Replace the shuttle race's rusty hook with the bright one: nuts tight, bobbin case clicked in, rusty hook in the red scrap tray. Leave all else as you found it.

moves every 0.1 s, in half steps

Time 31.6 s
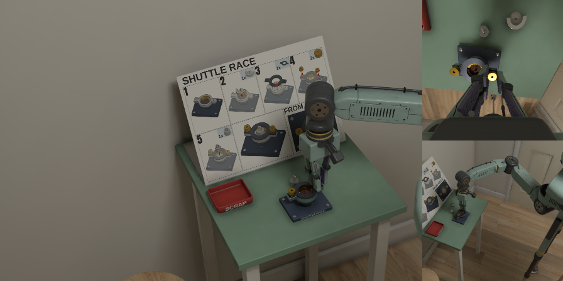C540 R538807565500600500584500555015e626753543

R497500499500390500500e501514502
R497500499500388500500
R497500499500390500500e497510502
R497500499500388500500
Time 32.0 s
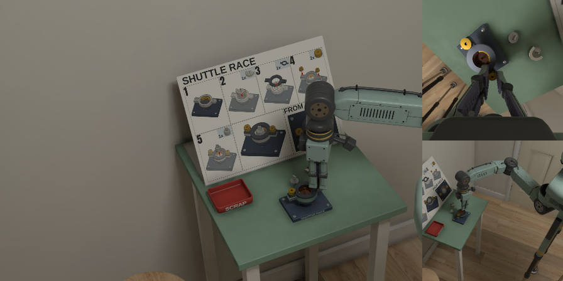C540 R538807565500600500517500599015e625756544

R497500499501388502500e503510501
R499500498501386502500
R499500498500388500500e498510501
R498500497500390500500
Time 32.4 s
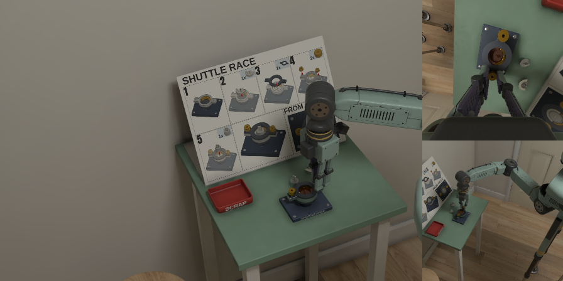C540 R538807565500600500437500578015e625759544

R498500497500390500500e498506501
R499500498500388500500
R499500498500390500500e498508501
R501500497500390500500
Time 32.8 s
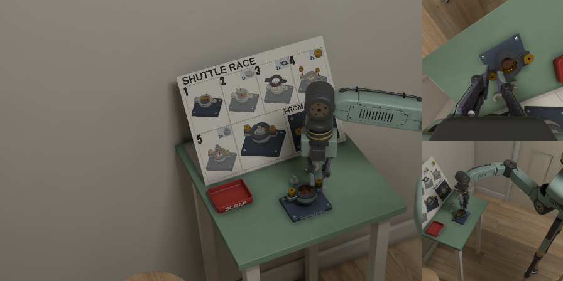C540 R538807565500600500400500505015e625761544

R501500497500390500500e500504500
R501500497500388500500
R501500497500394500500e498508501
R501500497500426500500
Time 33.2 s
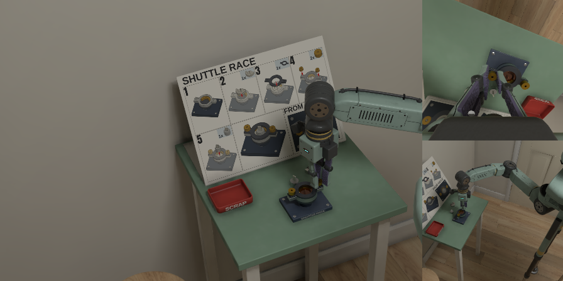C540 R538807565500600500428500431015e624762544

R502500499500456500510
R502500499500478500509
hold
R500500500500498500500
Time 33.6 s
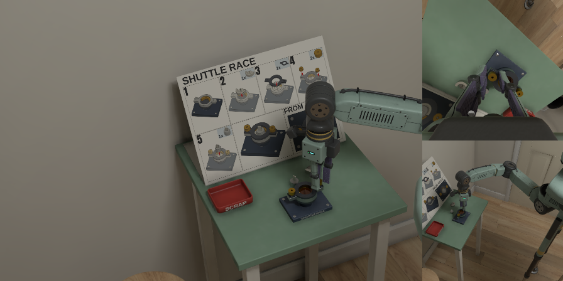C540 R538807565500600500444500417024e625763544

hold
hold
hold
hold
R500500500500546500500e502488499
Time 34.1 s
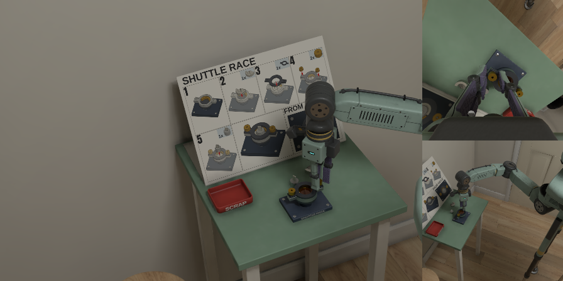C540 R538807565500600500441500419024e625763544

R500500500500590500500
R500500500500604500500
R500500500500608500500e502492499
R500500500498606501500
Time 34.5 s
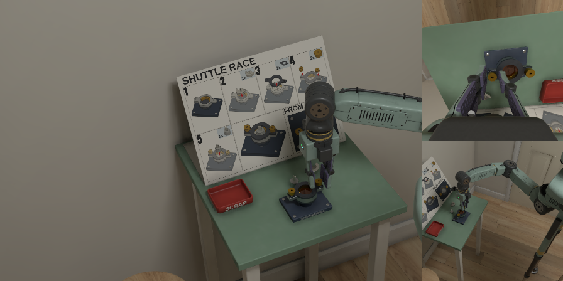C540 R538807565500600500401500486024e625761544

R500500500498608501500e502490499
R500500500500606500500
R500500500500604500500
R500500500500606500500e502492499
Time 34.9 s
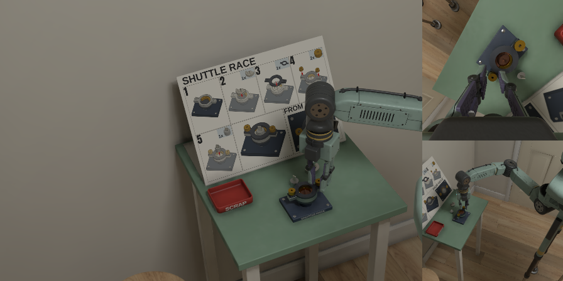C540 R538807565499600500421499562024e625760544

R500500500500606500500
R500500500500606500500e497486499
R500500500498606501500
R500500500498610501500e499484498
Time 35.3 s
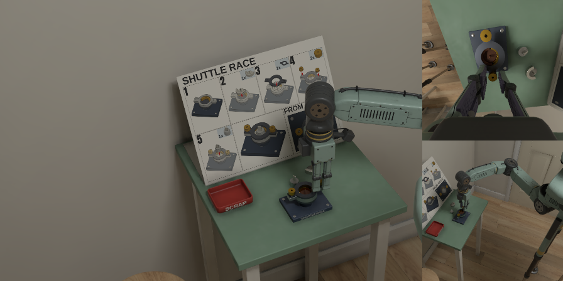C540 R538807565499600500490500600024e625758544

R500500500500602500500
R500498500500574500500
R500500500500542500483
R500500500500520500500
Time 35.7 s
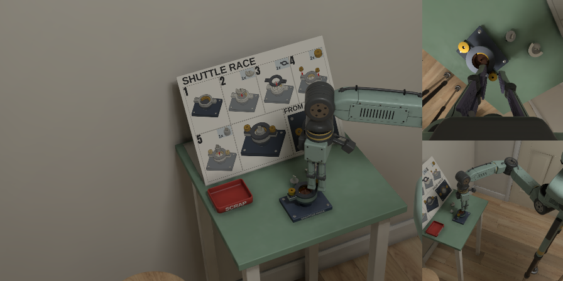C540 R538807565500600500538500593024e625756544

R500500500500508500500
hold
hold
hold
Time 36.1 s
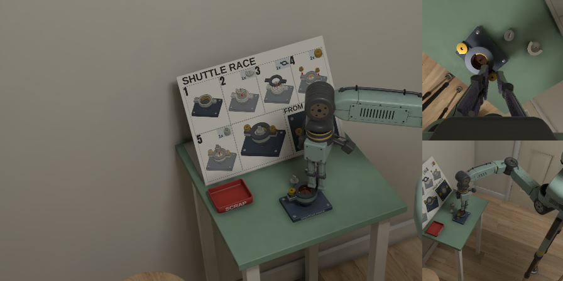C540 R538807565500600501540500592016e625756544

hold
hold
hold
R499500498498462501500e500500500
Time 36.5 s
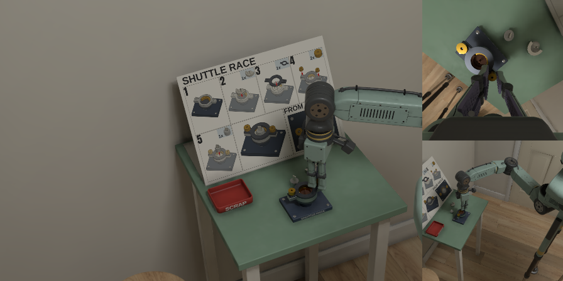C540 R538807565500600501536500593015e625756544

R499500498498424501500
R499500498500410500500
R499500498500410500500e497510502
R501500497500410500500
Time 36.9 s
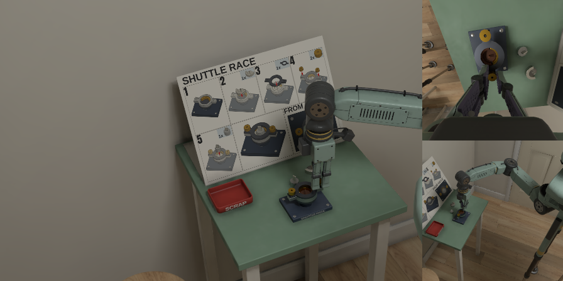C540 R538807565500600500472500596015e625758544

R501500497500408500500e498506501
R501500497500406500500
R501500497500410500500e498506501
R501500497500410500500
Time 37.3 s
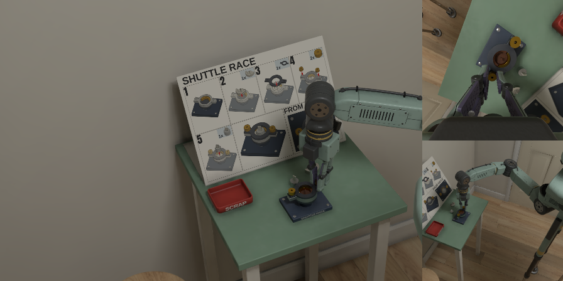C540 R538807565499600500417500556015e625760544

R501500497502406499500e498506501
R502496499502402499500
R502492499500396500500e500502500
R500492500500404500500e500502500
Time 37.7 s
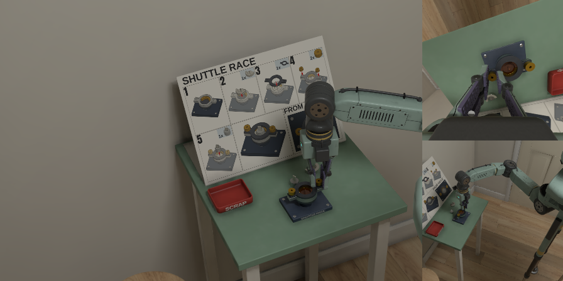C540 R538807565500600500401500486015e625761544

R500492500500420500500e500502500
R500492500500424500500e500500500
R500492500500426500500e500500500
R500498500500426500500e500502500
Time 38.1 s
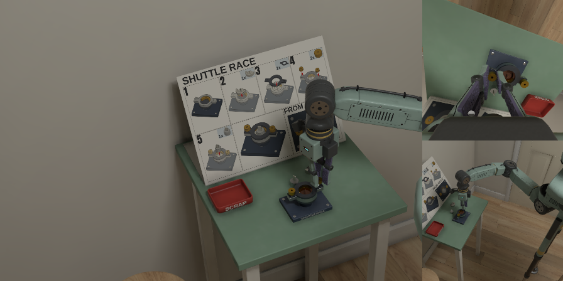C540 R538806565500600500425499434015e625761544

R500502500500430500500
R500500500500458500500
R500500500500486500500
hold
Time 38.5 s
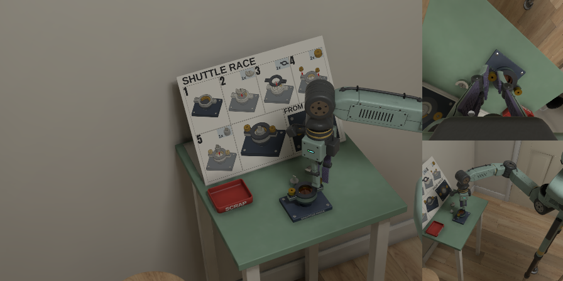C540 R538806565500600500445500417015e624762544

hold
R503490501500514500500
R505480501500532500500e503480498
R517480506500556500500e518454492
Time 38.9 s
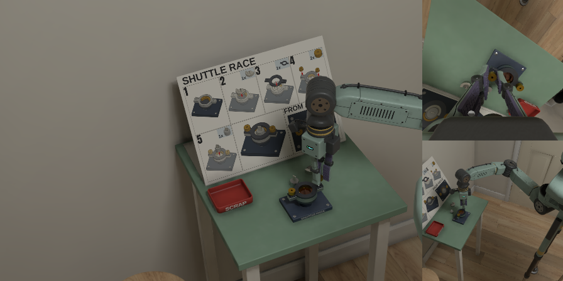C540 R539803565500600500431500427015e625761544

R530488508500576500500e532458488
R536498511500586500500e537478488
R536506511500588500500e529488490
R534512511500590500500e527496491
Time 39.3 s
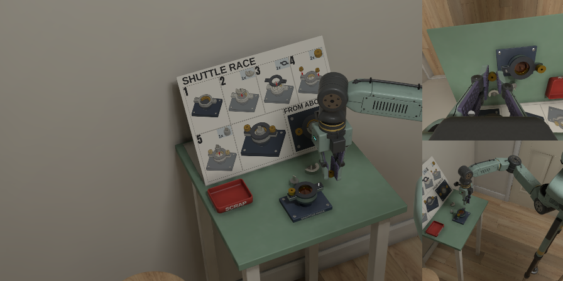C540 R546803568500600500401500484015e632754542

R531518510500590500500e526502492
R525526507500590500500e524506493
R517532506500590500500e518504495
R512536505499590498500e510502497
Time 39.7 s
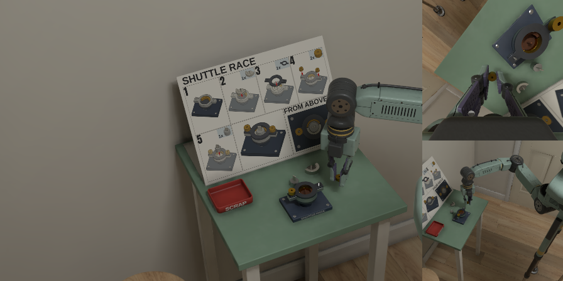C540 R551809569500600500413500550015e637755540

R509538504498590501500e508506498
R506536503500588500500e506508499
R503536501500582500500e504510500
R502534499500562500500e503512501
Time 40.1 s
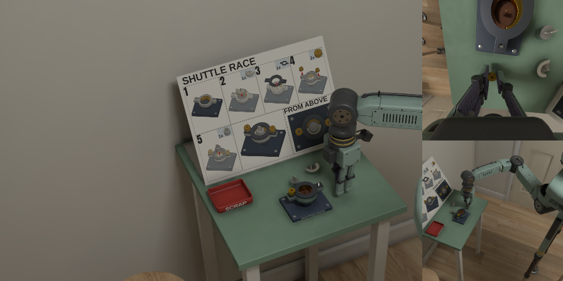C540 R552818570500600500460500592015e638756540

R500532500500542500500e503512501
R500522500500520500500
R499512498
hold
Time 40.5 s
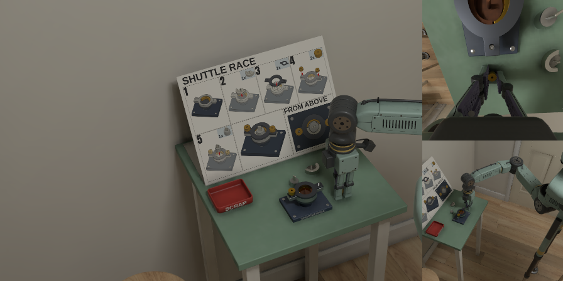C540 R552822569500600500472500596015e638759540

R500502500500500500510
R500502500500500500509
hold
R500500500
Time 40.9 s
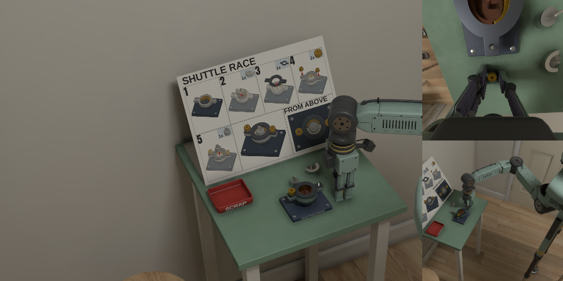C540 R552822569500600500472500596024e638759540

hold
hold
R500482500500514500500
R500464500500532500500
R497448499500556500500e500466496
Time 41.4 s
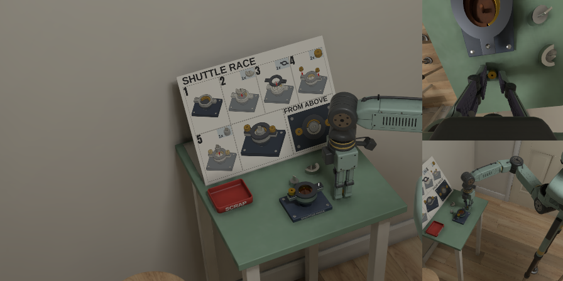C540 R552818569500600500483500599024e638757540

R495440499500576500500e497460495
R489440497500584500500e488454495
R483442494500590500500e482454497
R471450489500590500500e472460500
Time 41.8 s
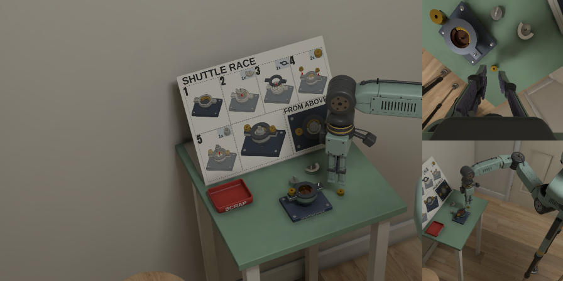C540 R550805569500600500544500590024e636747539

R457462485498590501500e464464502
R446478482498590501500e455470505
R443492482500592500500e450474506
R441500478500592500500e449476504
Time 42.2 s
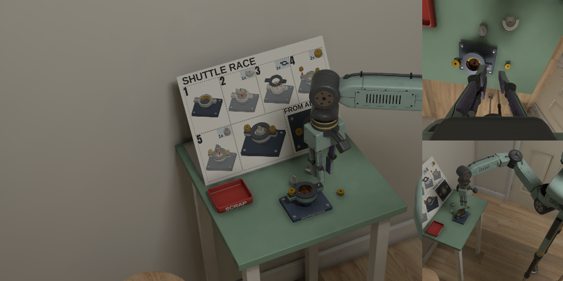C540 R539800565500600500591500542024e626740540

R440500479500592500500e447484505
R440502479500592500500e449508511
R441504481500590500500
R448510481499588503500
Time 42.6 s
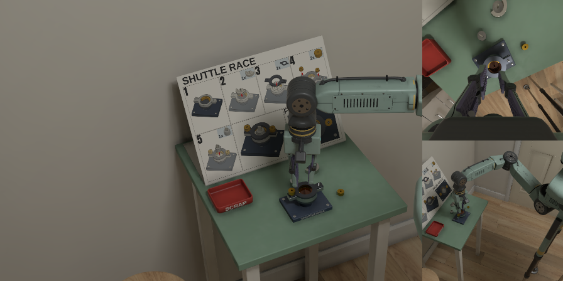C540 R526800561501600500597499475024e614740542

R459514484501584502500e465490499
R477524492500562500500e478494499
R492528498500540500500
R500524500501520502500
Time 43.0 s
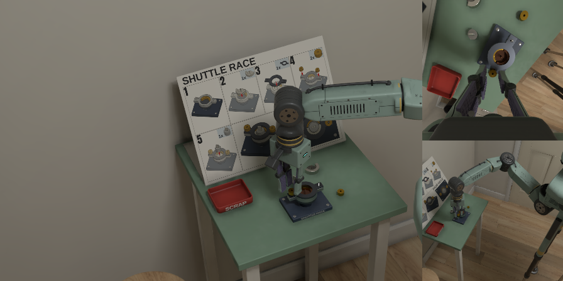C540 R520805559500600500574500433024e609739542

R502516499
hold
hold
R501500502
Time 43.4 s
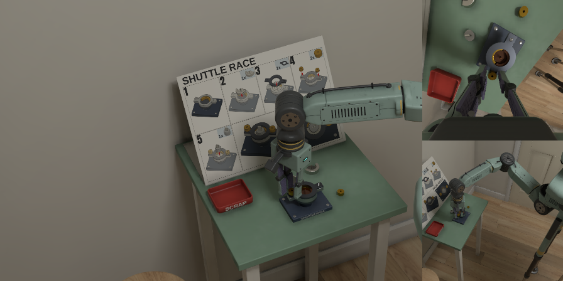C540 R520807558500600500572501431024e610740542

hold
R500500500500500500483
hold
hold
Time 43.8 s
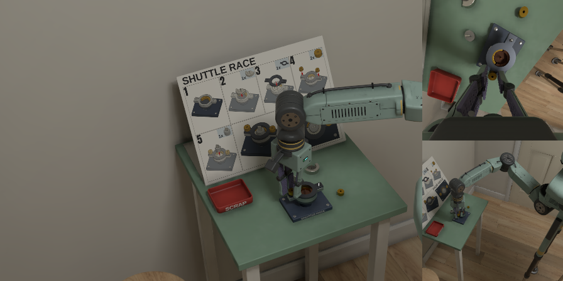C540 R521807559500600500572501431017e610740542

hold
hold
hold
R500500500500492500500
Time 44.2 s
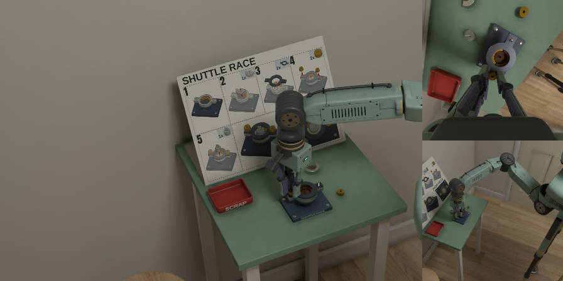C540 R521807559500600500572501431015e610740542

R500500500500454500500
R500500500500414500500e500514504
R500500500500398500500
R500500500500394500500
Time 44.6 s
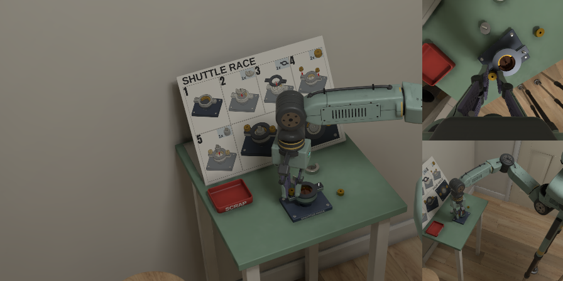C540 R521807559500600500597500476015e610743543

R500500500500392500500e499520505
R499500498500392500500
R499500498500394500500e498514504
R499500498500394500500
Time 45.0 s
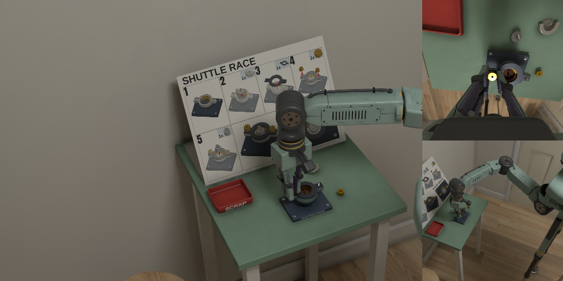C540 R521807559500600500584500555015e610747544

R499500498500392500500
R499500498500394500500e498516504
R499500498500394500500
R499500498500392500500e501512502
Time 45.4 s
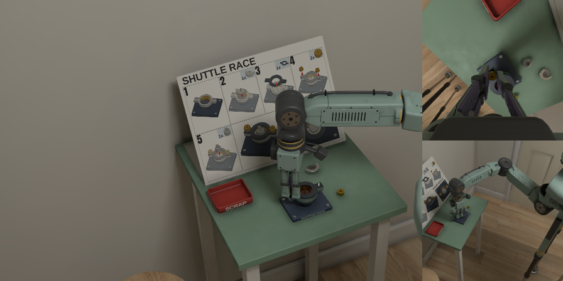C540 R521807559500600500519500598015e610751545

R499500498500392500500
R499500498500392500500e501514502
R499500498500394500500
R499500498501394502500e501510502
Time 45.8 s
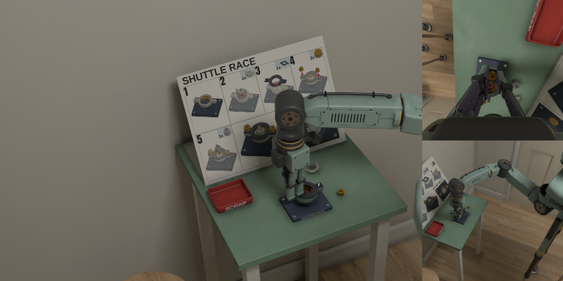C540 R520807559500600500441500581015e610754545

R501500497501394502500
R501500497500394500500e503508501
R500500500500392500500
R500500500500392500500e498508501
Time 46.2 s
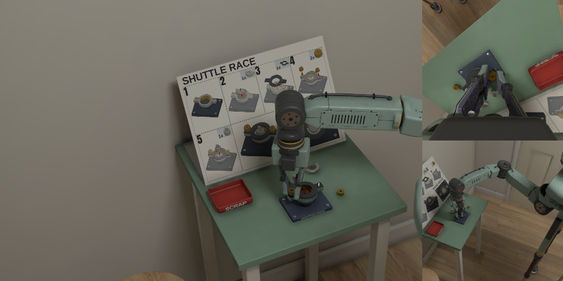C540 R520807559500600500401500513015e610756546

R500500500500392500500
R500500500500392500500e498510501
R500502500500394500500
R500502500501396502500e498506501
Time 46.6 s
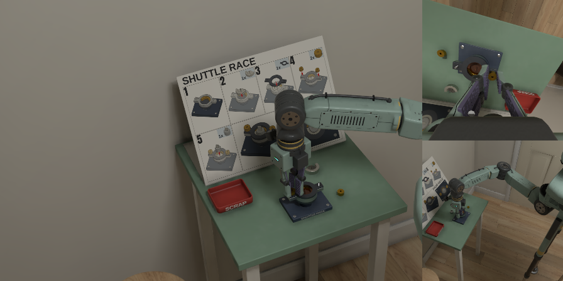C540 R520807559500600500422500437015e609759546

R500502500501426502500
R500502500500458500510
R500502500500480500509
hold
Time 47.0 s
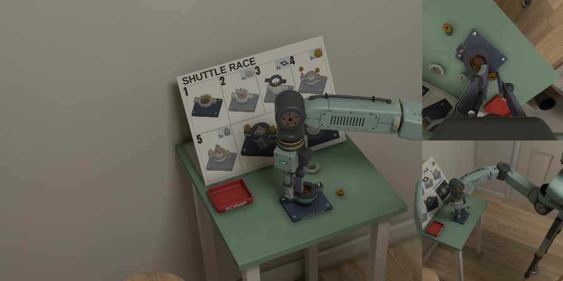C540 R520807559500600500452500412021e609759546

R500500500500498500500
hold
hold
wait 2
R500498500500546500500e502492499
